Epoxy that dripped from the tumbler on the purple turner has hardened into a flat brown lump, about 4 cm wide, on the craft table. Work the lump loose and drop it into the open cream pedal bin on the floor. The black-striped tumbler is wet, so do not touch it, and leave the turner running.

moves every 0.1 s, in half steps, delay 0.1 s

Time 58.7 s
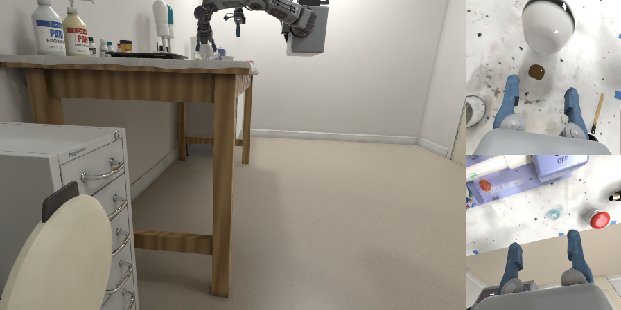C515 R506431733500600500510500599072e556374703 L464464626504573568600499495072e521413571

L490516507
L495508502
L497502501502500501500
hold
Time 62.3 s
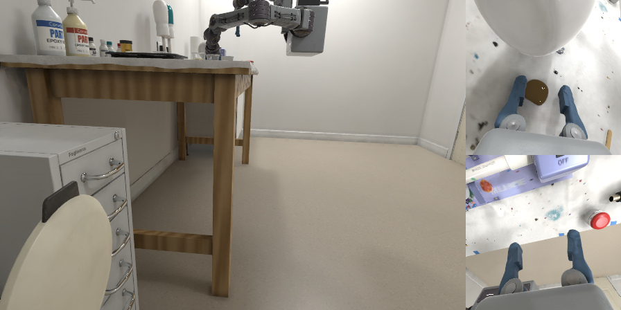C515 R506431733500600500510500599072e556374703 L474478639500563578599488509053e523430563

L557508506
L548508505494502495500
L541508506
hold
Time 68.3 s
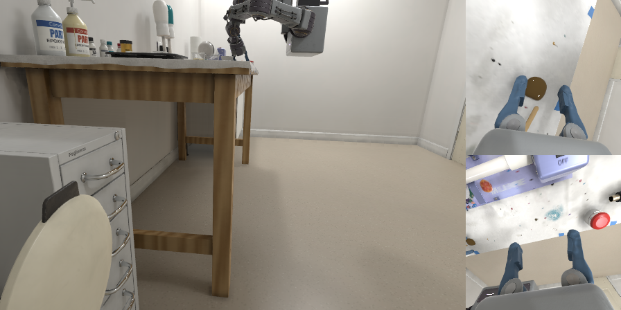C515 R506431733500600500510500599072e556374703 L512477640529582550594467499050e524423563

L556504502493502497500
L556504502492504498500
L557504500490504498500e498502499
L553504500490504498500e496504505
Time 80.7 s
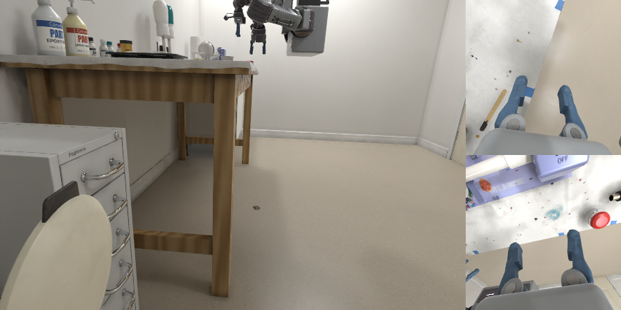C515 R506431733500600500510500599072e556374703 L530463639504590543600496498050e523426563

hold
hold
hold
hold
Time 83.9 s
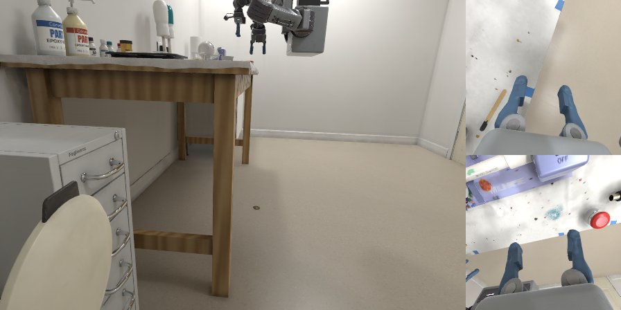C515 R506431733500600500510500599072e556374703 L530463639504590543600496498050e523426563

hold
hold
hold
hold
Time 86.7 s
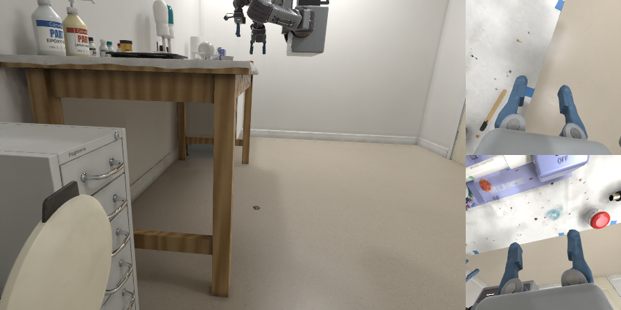C515 R506431733500600500510500599072e556374703 L530463639504590543600496498050e523426563

hold
hold
hold
hold
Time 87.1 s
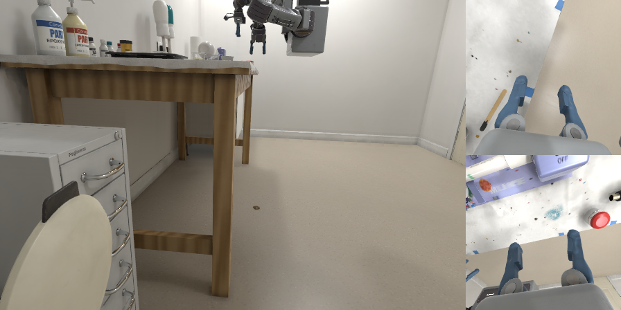C515 R506431733500600500510500599072e556374703 L530463639504590543600496498050e523426563

hold
hold
hold
hold
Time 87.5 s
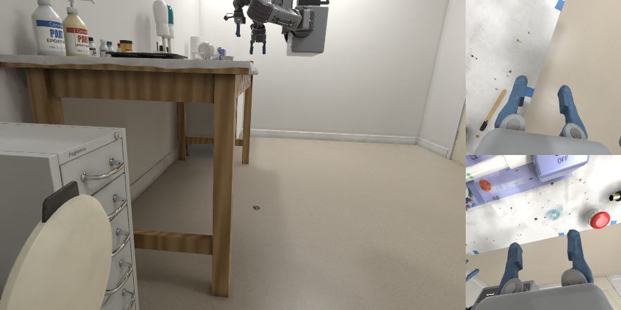C515 R506431733500600500510500599072e556374703 L530463639504590543600496498050e523426563

hold
hold
hold
hold
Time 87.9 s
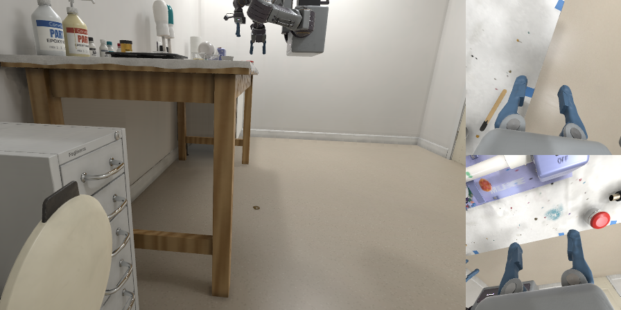C515 R506431733500600500510500599072e556374703 L530463639504590543600496498050e523426563

hold
hold
hold
hold
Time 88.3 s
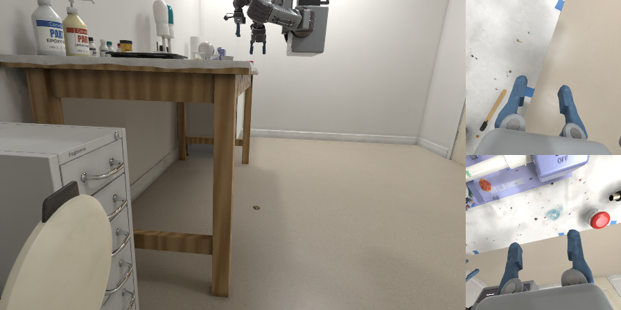C515 R506431733500600500510500599072e556374703 L530463639504590543600496498050e523426563

hold
hold
hold
hold
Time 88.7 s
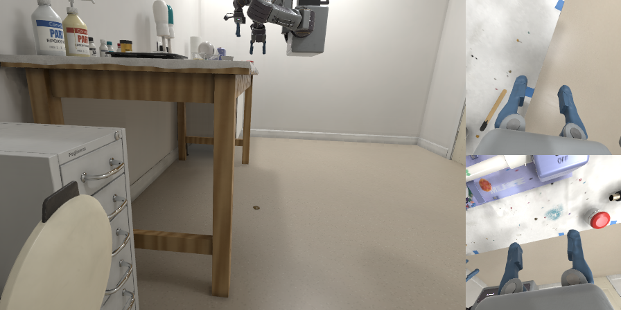C515 R506431733500600500510500599072e556374703 L530463639504590543600496498050e523426563

hold
hold
hold
hold
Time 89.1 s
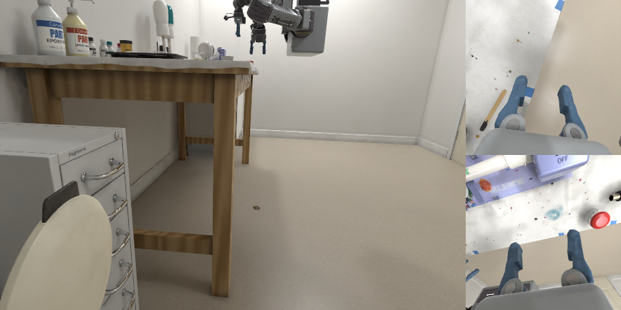C515 R506431733500600500510500599072e556374703 L530463639504590543600496498050e523426563

hold
hold
hold
hold
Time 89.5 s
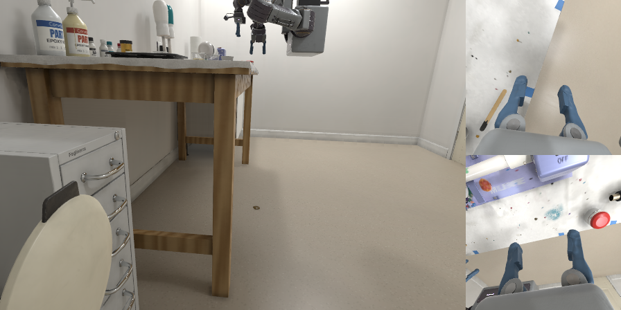C515 R506431733500600500510500599072e556374703 L530463639504590543600496498050e523426563

hold
hold
hold
hold
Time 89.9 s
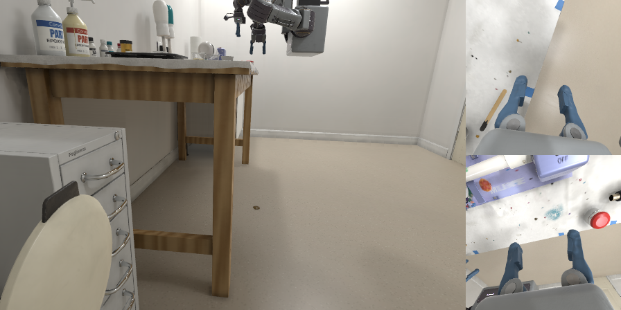C515 R506431733500600500510500599072e556374703 L530463639504590543600496498050e523426563

hold
hold
hold
hold
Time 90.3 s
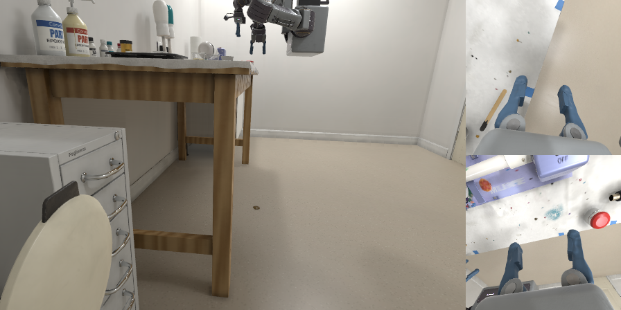C515 R506431733500600500510500599072e556374703 L530463639504590543600496498050e523426563

hold
hold
hold
hold
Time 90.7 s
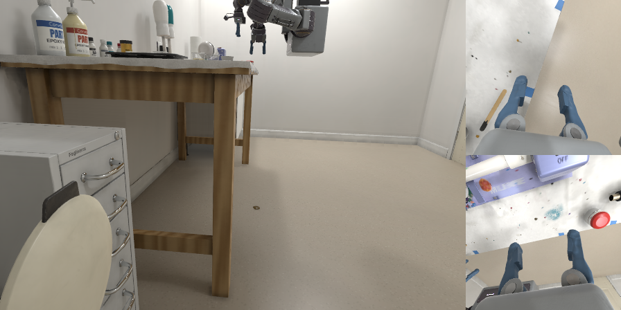C515 R506431733500600500510500599072e556374703 L530463639504590543600496498050e523426563

hold
hold
hold
hold
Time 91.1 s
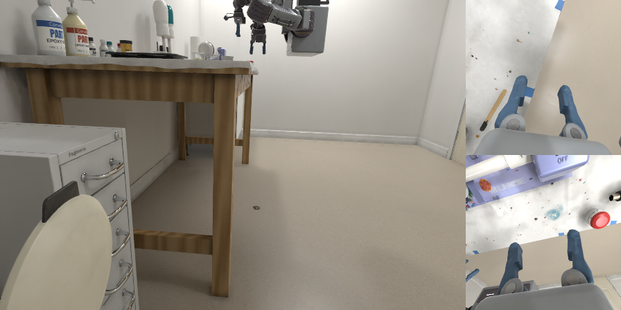C515 R506431733500600500510500599072e556374703 L530463639504590543600496498050e523426563

hold
hold
hold
hold
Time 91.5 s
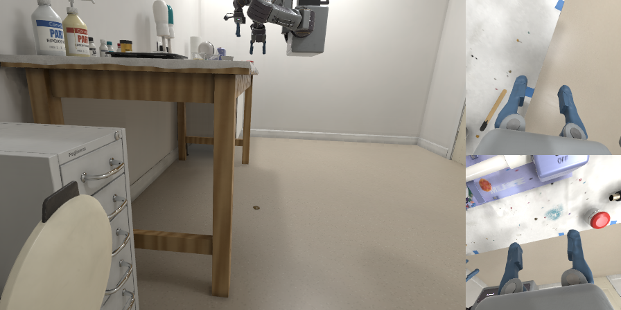C515 R506431733500600500510500599072e556374703 L530463639504590543600496498050e523426563

hold
hold
hold
hold
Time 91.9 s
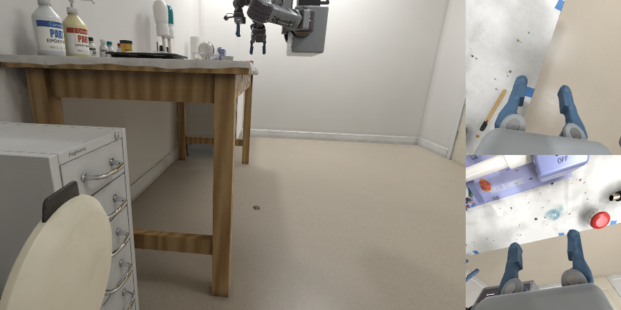C515 R506431733500600500510500599072e556374703 L530463639504590543600496498050e523426563

hold
hold
hold
hold
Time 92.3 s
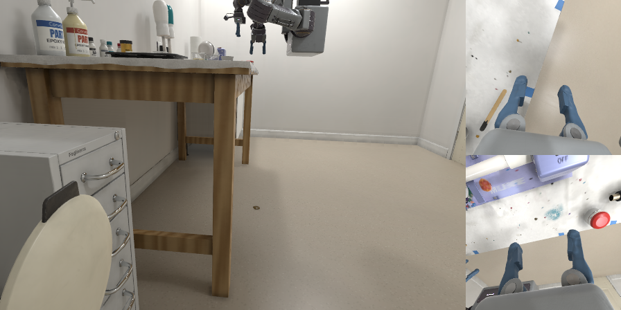C515 R506431733500600500510500599072e556374703 L530463639504590543600496498050e523426563

hold
hold
hold
hold
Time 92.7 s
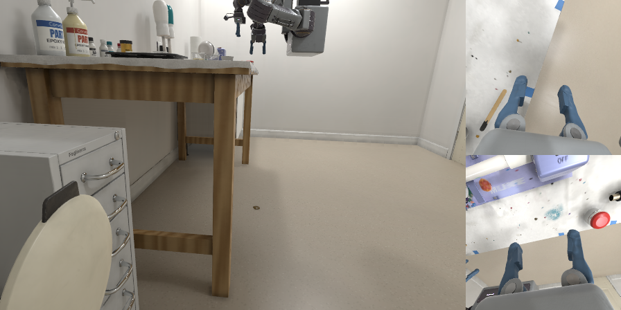C515 R506431733500600500510500599072e556374703 L530463639504590543600496498050e523426563

hold
hold
hold
hold
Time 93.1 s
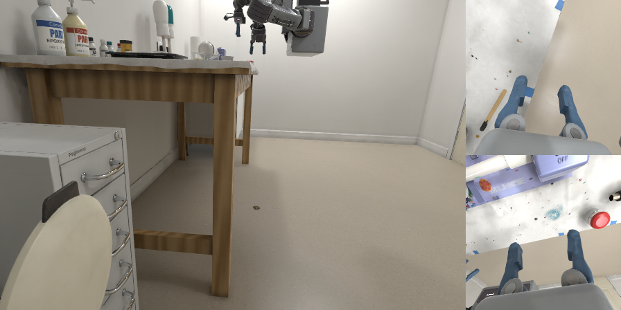C515 R506431733500600500510500599072e556374703 L530463639504590543600496498050e523426563

hold
hold
hold
hold
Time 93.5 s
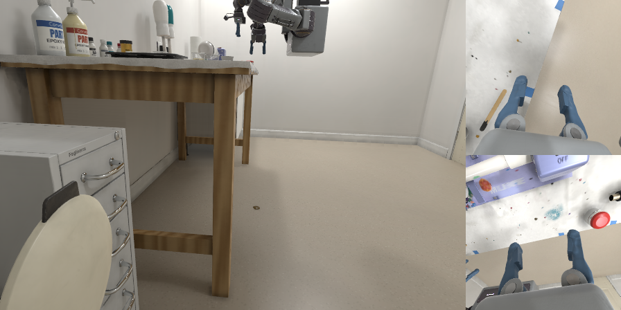C515 R506431733500600500510500599072e556374703 L530463639504590543600496498050e523426563

hold
hold
hold
hold
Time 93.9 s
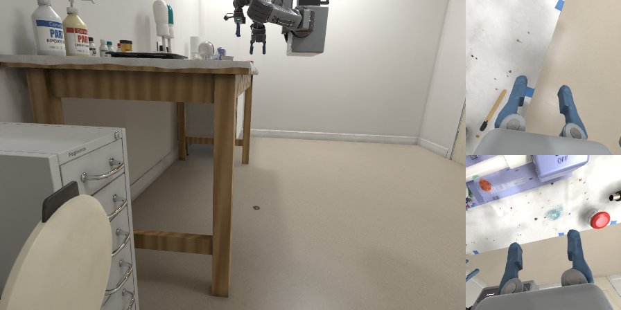C515 R506431733500600500510500599072e556374703 L530463639504590543600496498050e523426563

B499501499
B493501491
B482501476
B469502459
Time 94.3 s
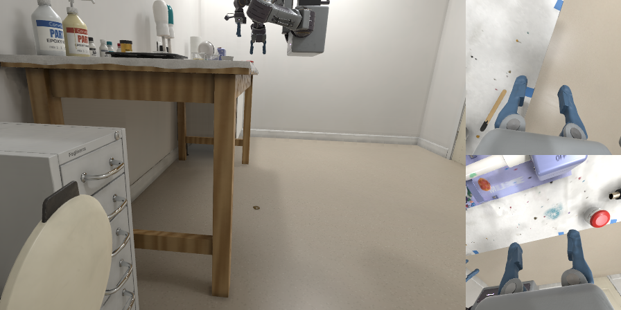C515 R508431733500600500512500599072e557374703 L531463640505590543600496497050e523426563

B458504445
B451506435
B446507428
B445507426
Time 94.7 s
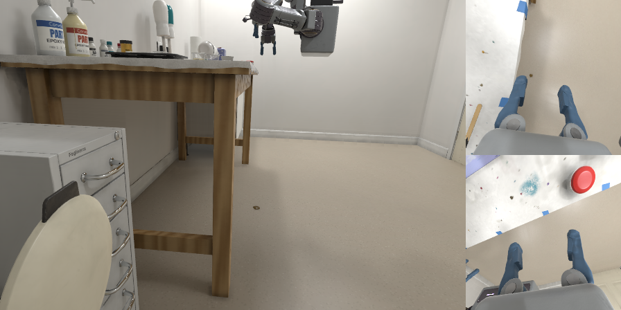C515 R540431742500600500528500596072e580374704 L547463646512590542598496480050e526426571

B446506428
B451505435
B459504445
B469503459
